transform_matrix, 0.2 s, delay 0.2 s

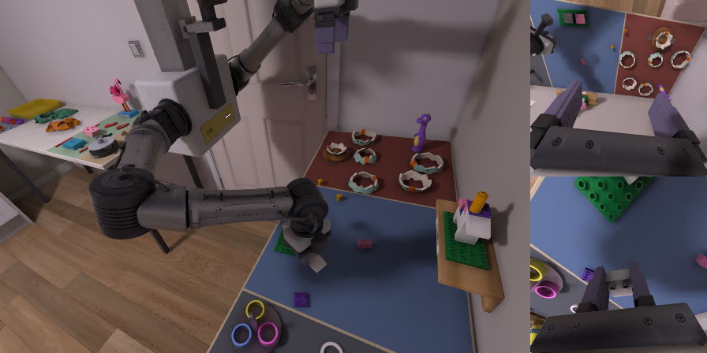R 550 -348 73, 0 0 -100, 47 88 0, 30. L 523 -46 467, 0 0 -100, 5 100 0, 94. Base. Camera 681 -679 601, -42 66 -62, 89 43 -15
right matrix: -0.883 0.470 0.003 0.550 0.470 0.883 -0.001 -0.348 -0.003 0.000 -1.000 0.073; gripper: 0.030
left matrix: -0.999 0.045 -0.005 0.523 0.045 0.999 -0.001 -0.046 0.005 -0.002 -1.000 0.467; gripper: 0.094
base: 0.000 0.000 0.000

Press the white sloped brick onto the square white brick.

right matrix: -0.455 0.890 -0.005 0.498 0.890 0.455 -0.002 -0.298 0.001 -0.005 -1.000 0.099; gripper: 0.000
left matrix: -0.999 0.045 -0.004 0.523 0.045 0.999 -0.001 -0.046 0.004 -0.001 -1.000 0.467
